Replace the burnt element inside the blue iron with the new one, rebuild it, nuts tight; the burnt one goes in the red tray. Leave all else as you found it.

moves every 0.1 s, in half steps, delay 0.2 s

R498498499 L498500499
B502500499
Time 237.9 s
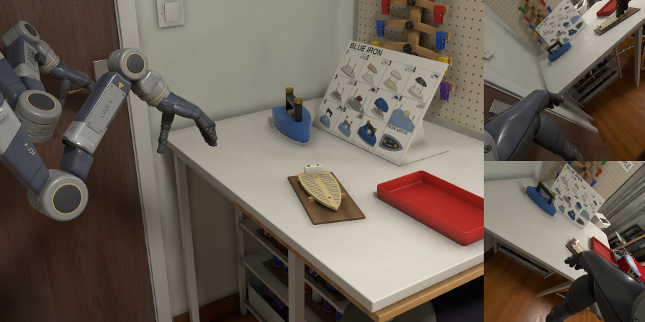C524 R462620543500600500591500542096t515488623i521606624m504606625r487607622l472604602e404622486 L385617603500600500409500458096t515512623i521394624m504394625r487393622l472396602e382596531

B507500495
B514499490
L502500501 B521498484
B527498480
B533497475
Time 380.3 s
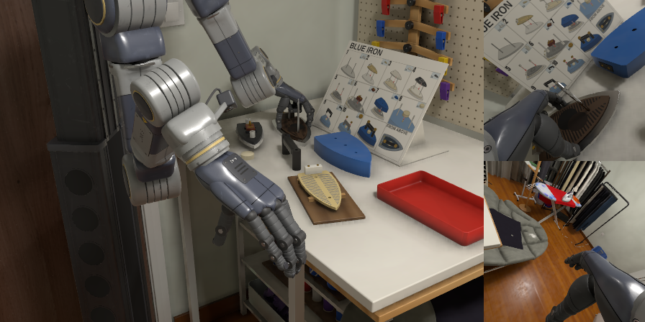C524 R502602403500600500588500452096t515488623i521606624m504606625r487607622l472604602e456603464 L534650651500600500401500483079t515501625i523407626m506405626r490460566l478461559e502595575

Lt500501500i500502500
hold
Li500502500
Li500502500
Lt500501500i500502500
Li500498500
Lt500492501i499502500m500504500r500500499l501500499
Lt500482501i499506500m500508499r500500497l501500497
Lt501477500i499510500m500511499
Lt501485500i500507500m500506499r500500497
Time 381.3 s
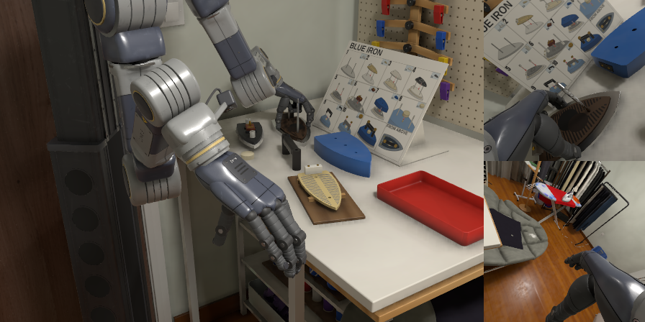C524 R502602403500600500588500452096t515488623i521606624m504606625r487607622l472604602e456603464 L534650651500600500401500483080t515502625i524409626m506405626r490460566l478461559e502595575

L498502499t500492500i500505500m500503500r500500497l500500498
Lt500495500i500502500m500503500l500500498
Lt500494500i500502500m500504500r500499498l500499498
Lt500493500i500503500m500505500r500499498
Lt500491500i500503500l500499499
Lt500490500i500504500m500506500r500499498l500499498
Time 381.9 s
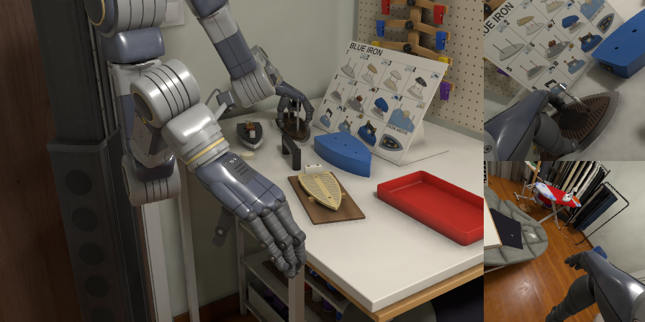C524 R502602402500600500588500452096t515488623i521606624m504606625r487607622l472604602e456603464 L534649651500600500401501483063t515491625i523416626m506411625r490460560l479460555e502595575

Lt501489500
L498504499t501487499i500504500m500507500
Lt501486499i500505500r499499499
L498502499t501485499m500508499r499499499l500500499
Lt501484499i499506500r500499498l500499499
Lr500499498
L498500499
hold
hold
L498498499
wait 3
L498496499
L498494499
L498494499
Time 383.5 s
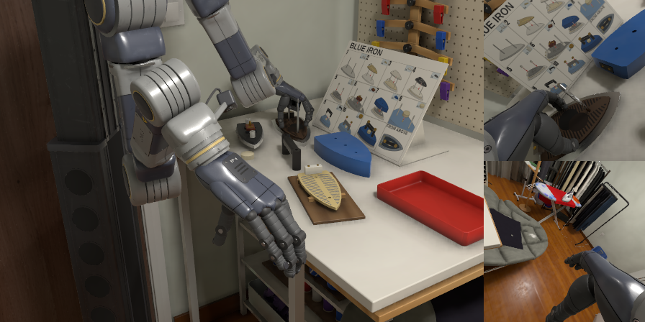C524 R502602403500600500588500452096t515488623i521606624m504606625r487607622l472604602e456603463 L534649651500600500401500483062t516491625i523416626m506411625r490457556l478458552e502595575

L498490499
L498486499
L498482499
L498474499
L498464499
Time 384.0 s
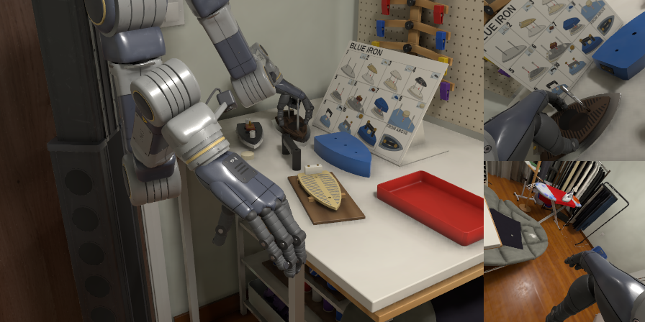C524 R502602403500600500588500452096t515488623i521606624m504606625r487607622l472604602e456603463 L534647651500600500401500483062t516491625i523416626m506411625r490457556l478458552e502595575

L498458499
L498454499
L500450500
L498450499e517490505
L498452499
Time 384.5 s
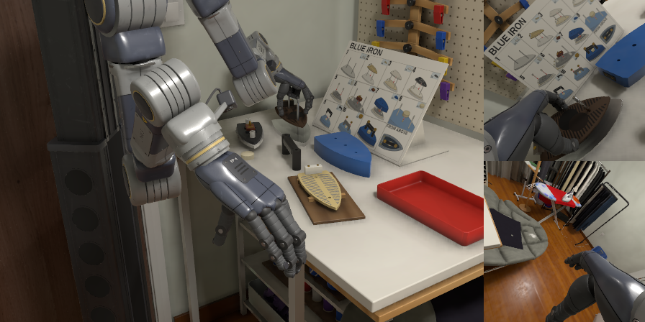C524 R502602403500600500588500452096t515488623i521606624m504606625r487607622l472604602e456603464 L533638651500600500401500483062t516491625i523416626m506411625r490457556l478458552e504595575

L498452499
L498452499
L498454499
L498460499
L498470499
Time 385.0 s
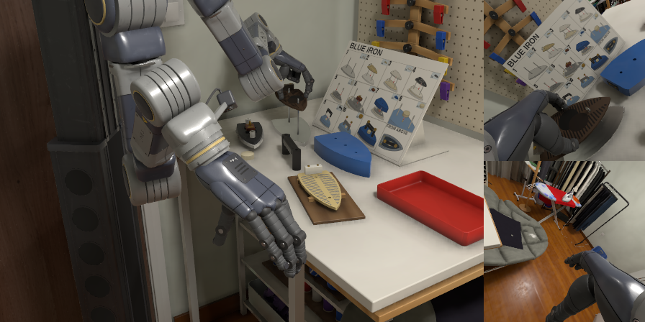C524 R502602403500600500588500452096t515488623i521606624m504606625r487607622l472604602e456603464 L534624651500600500401500483062t516491625i523416626m506411625r490457556l478458552e507592577

L498480499
L498490499
L498496499
hold
hold
